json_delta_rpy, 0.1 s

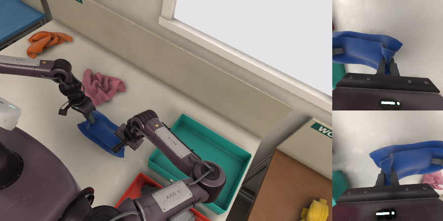R 413 -3 906, 1 32 -95, 0 95 32, 13. L 413 189 906, 1 -32 -95, 0 95 -32, 11. Base. Camera 72 -309 1872, 51 21 -83, 54 -84 12

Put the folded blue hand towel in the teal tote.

{"right": {"position": {"x": 1.7, "y": -2.8, "z": 18.7}, "rotation": {"roll": -0.6, "pitch": -0.8, "yaw": 0.2}, "grip": 0.06}, "left": {"position": {"x": 1.8, "y": -3.2, "z": 18.3}, "rotation": {"roll": 0.5, "pitch": -0.8, "yaw": 0.0}, "grip": 0.05}}
